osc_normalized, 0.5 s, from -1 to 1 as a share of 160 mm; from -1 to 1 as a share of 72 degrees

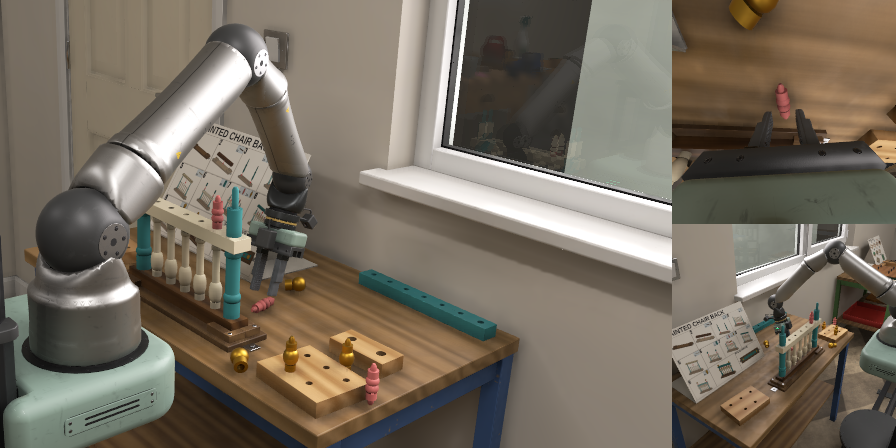R 513 185 48, -32 -6 -95, 19 -98 0, 33. Base. Camera -441 -921 657, 68 66 -31, 71 -70 7

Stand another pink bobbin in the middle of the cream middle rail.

[0.007, 0.002, -0.183, 0.002, 0.003, 0.027, 0.41, 0.000, 0.000, 0.000]
